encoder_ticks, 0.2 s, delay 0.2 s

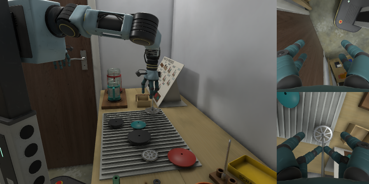R joints 44 83 -66 101 -96 72 149, 387 -428 886, -6 5 -100, 66 75 0, 78, tips 19 -47 131, 19 47 131, -19 8 128, -19 -8 128. L joints 83 62 -88 126 -95 89 -101, 383 203 999, 0 0 -100, -97 -26 0, 80, tips 19 48 131, 19 -48 131, -19 -48 131, -19 48 131. Torso joints 760. Base. Camera -470 -758 1201, 86 40 -32, 42 -91 -1
2550,2990,1300,3200,957,2873,3744,78,19,-47,131,19,47,131,-19,8,128,-19,-8,128,2994,2750,1044,3483,963,3056,904,80,19,48,131,19,-48,131,-19,-48,131,-19,48,131,760,0,0,2048

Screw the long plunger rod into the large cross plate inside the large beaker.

2543,2989,1306,3195,969,2857,3897,78,19,-47,131,19,47,131,-19,-5,121,-19,5,121,2994,2749,1044,3482,963,3056,904,80,19,48,131,19,-48,131,-19,-48,131,-19,48,131,760,0,0,2048
